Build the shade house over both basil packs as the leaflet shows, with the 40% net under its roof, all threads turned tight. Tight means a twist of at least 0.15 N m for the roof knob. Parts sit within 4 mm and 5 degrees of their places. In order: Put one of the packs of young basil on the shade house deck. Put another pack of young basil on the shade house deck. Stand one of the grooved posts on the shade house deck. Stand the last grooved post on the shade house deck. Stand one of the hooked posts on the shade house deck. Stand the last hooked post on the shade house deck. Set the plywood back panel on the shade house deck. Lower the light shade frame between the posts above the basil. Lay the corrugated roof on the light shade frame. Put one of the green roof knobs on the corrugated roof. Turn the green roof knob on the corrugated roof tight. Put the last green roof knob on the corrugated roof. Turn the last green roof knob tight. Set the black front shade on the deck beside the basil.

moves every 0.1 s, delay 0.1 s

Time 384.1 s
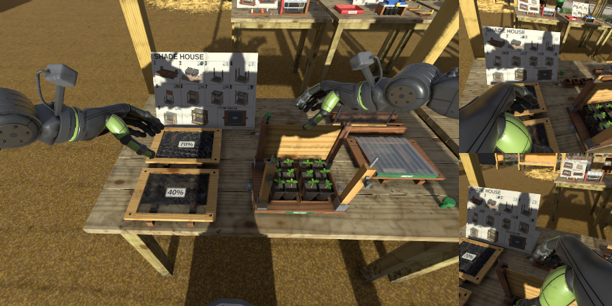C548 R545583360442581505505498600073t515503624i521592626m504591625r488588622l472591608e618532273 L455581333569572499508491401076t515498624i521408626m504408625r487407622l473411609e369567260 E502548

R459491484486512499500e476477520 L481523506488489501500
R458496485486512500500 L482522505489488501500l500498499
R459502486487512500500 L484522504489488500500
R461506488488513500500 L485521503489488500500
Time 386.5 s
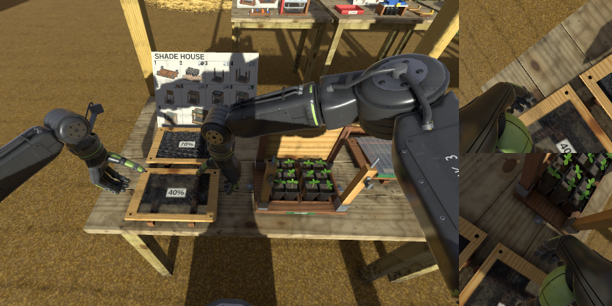C548 R487628341443582505582557497078t515500624i521593626m504593626r488594622l473592608e555540310 L426628342570571503571430500078t515500624i521407626m504407626r487407622l473408608e378580270 E502548

L501499499499499501500
hold
L501499499
hold
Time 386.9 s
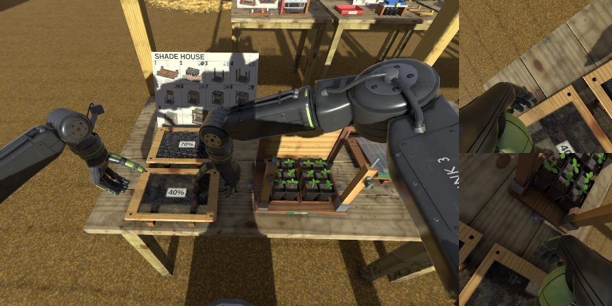C548 R487629340444583506582556494078t515500624i521593626m504593626r488594622l473592608e554542310 L426628342569572502572431503078t515500624i521407626m504407625r487407622l473408608e379580271 E502548

hold
R498507500 L501507500
R496515501500499501500e491510501 L502516500
R496519500e491513501 L502520500
R497518500e495518501 L501519499501499500500
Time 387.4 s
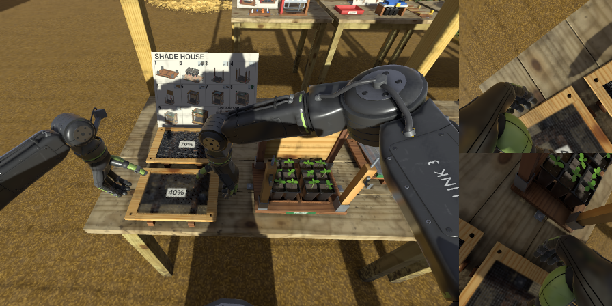C548 R485633341443582505582557495078t515500624i521593626m504593626r488594622l473592608e552544311 L426633342569572502572431503078t515500624i521407626m504407625r487407622l473408608e380581271 E502548

R499517499e500522501 L501517499
R501513499 L500514499
R502507499 L501508499
R501501499501500500500
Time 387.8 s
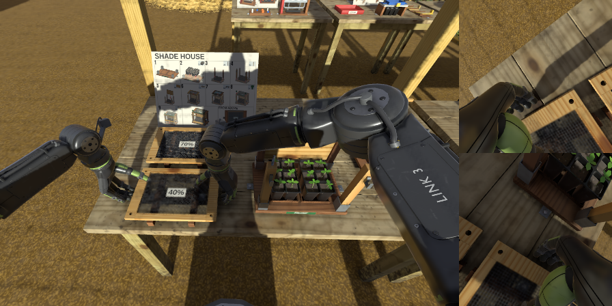C548 R485640341443582505582557495078t515500624i521593626m504593626r488594622l473592608e552551311 L426640342569572503572431503078t515500624i521407626m504407625r487407622l473408608e380584271 E502548

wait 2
R501499499
hold
R502499499
L502498499
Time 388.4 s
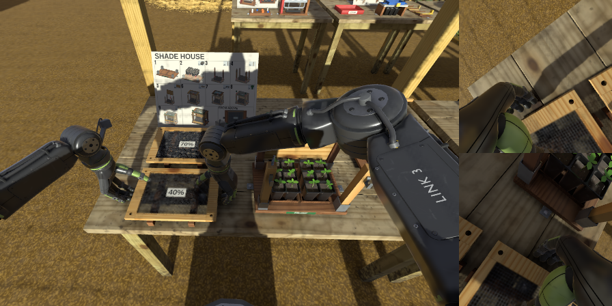C548 R485641341443582506582557495078t515500624i521593626m504593626r488594622l473592608e551551311 L426641342569572504572431503078t515500624i521407626m504407625r487407622l473408608e381584271 E502548

hold
hold
hold
R496499499 L505499499
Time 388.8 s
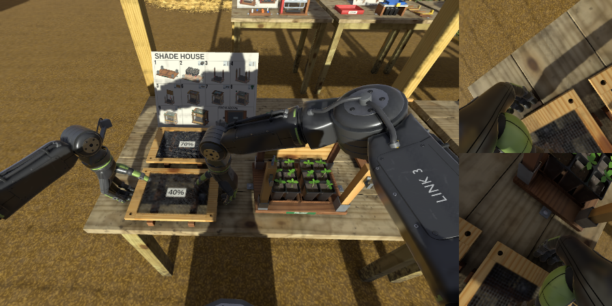C548 R485641341443582506582557495078t515500624i521593626m504593626r488594622l473592608e552551311 L426640342569572504572431503078t515500624i521407626m504407625r487407622l473408608e381584271 E502548

R491499499e494509500 L510499499e502501502
R489499499e493512500 L512498498e504502505
R490499499e493510499 L511498499
R493497499501501501500e495508500 L508496499
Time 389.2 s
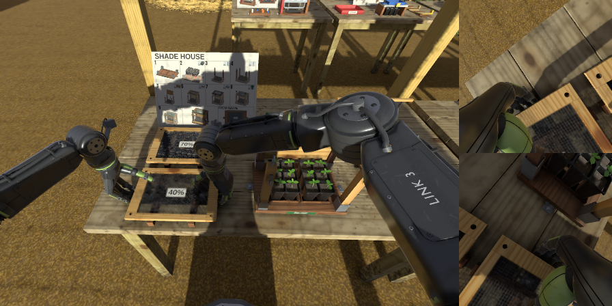C548 R481641341443582506582557495078t515500624i521593626m504593626r488594622l473592608e550554311 L430640342569572503572431503078t515500624i521407626m504407626r487407622l473408608e381585272 E502548

R496494499e499505500 L505493498
R499489499l500501500e502501500 L503489498
R500486498500500500500i500499500l499501500e503500500 L502486499l499498499
R500484499l500499501e502495500 L502483499
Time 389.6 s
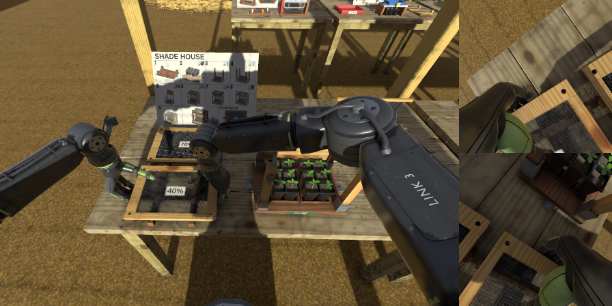C548 R480638341443582507582557495078t515500624i521594625m504593626r488595622l473594607e550556311 L431638342569572503572431503078t515500624i521406626m504407626r487406622l473406607e382585272 E502548

R500484499 L502484499
R500488499i500498500l500499501 L501488499r500500499
Rl499500500 Ll498498499
R500498499r499499500 Ll498497499
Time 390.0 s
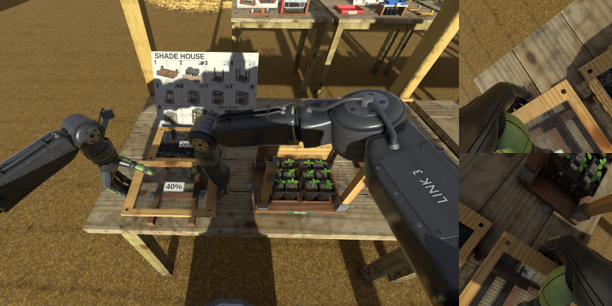C548 R480633341443582507582557495078t515500624i521593625m504593626r488595622l473594607e551553311 L431632342569572503572431503078t515500624i521406626m504407626r487406621l473406607e381583273 E502548

hold
hold
Rr500499499
R501497499l500501499 L501497499r501501501l500501500
R503487502499500500500 L503487502i500501500l501502501
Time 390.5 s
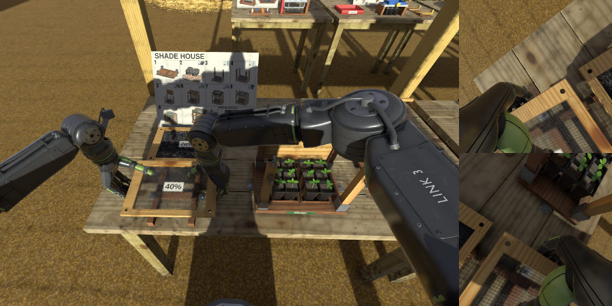C548 R480632341443582507582557495078t515500624i521593625m504593626r487594621l472594607e551553311 L431632342569572503572431503079t515500624i521406625m504407626r487405621l471403606e381583273 E502548

R504475506i500501500l499502499 L504475506499501500500
R507468509 L507468509l501502501
R509466511499501500500r501499501l499503499 L510466511499500500500i500501500r499500500l500502501
R511466512l499504499 L512465512l500502501
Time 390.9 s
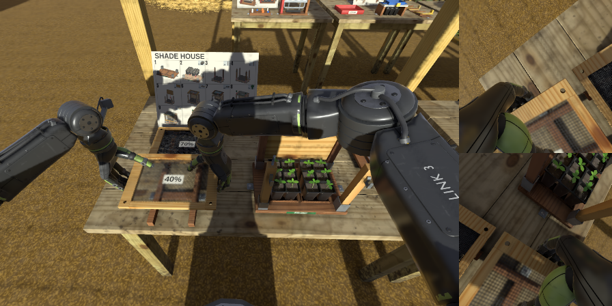C548 R481624344443582506582557494078t515500624i521593625m504593626r487594621l472593608e553549311 L433624344569572502572431503078t515500624i521406625m504407626r488406622l472404607e383581277 E502548

R512466512499500500500 L512465512i500501500
R514466512e506483498 L514465511499500500500l500502501e510482521
R515466511i500499500l501500500e506483498 L516466511e509475521
R517468510l500499500e508485497 L517467511e509473520
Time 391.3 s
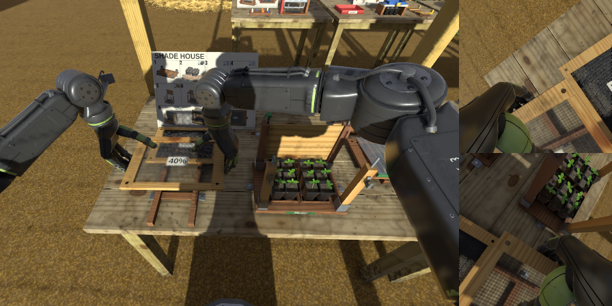C548 R486609349443582505582557493078t515500624i521594625m504593626r488593622l472596607e556542310 L438609350570572501572430504078t515500624i521407625m504407626r487406622l472405607e387576286 E502548

R519469510499500500500 L519468510e511474520
R521469510 L521468509e512472519
R523469509r500501500l499502500 L523469509500500500500e514472518
R525471508500501500500l499502499 L524471508e516471518
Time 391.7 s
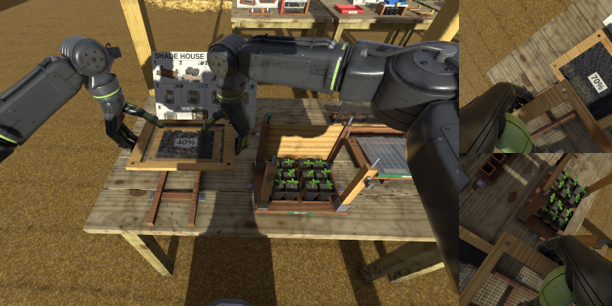C548 R494596354443582504582557493078t515500624i521593625m504593626r488593622l472595607e561535309 L445596355570572501572430504078t515500624i521407625m504407626r487406622l472406607e391564294 E502548

R526473507l500499501 L526473507499500500500e517472516
R528475506499500500500l501497501 L528475506e519476516
R530476505 L530476505l500499500
R532479504l500499500 L532478503e523482514
